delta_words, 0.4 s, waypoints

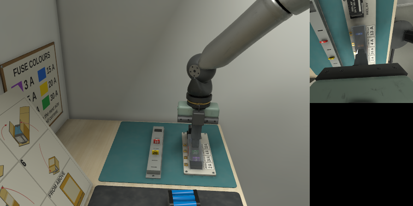R 122 416 727, -1 100 0, 100 1 -10, 0. Camera 464, 0 37 93, 100 -1 0

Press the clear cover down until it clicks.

R down 1 near 1 tipaway 0 open 1
